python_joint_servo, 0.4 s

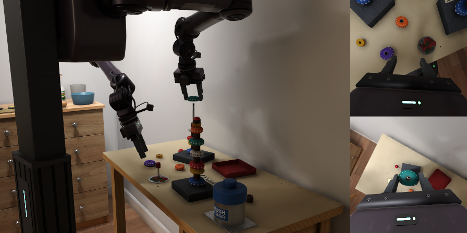R joints 87 27 -101 105 -65 -25 -37, 501 -31 1023, 37 13 -92, 34 -94 0, 54. L joints 55 27 -117 114 -31 -55 -74, 259 -8 843, 26 -25 -93, -69 -72 0, 64. Torso joints 862. Base. Camera -467 -968 1214, 67 72 -20, 73 -68 -2
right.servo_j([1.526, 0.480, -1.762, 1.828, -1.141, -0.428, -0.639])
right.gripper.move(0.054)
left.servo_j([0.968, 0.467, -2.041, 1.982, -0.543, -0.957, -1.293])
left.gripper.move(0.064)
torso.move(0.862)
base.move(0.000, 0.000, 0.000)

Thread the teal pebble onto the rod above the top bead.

right.servo_j([1.511, 0.479, -1.773, 1.814, -1.118, -0.440, -0.658])
right.gripper.move(0.044)
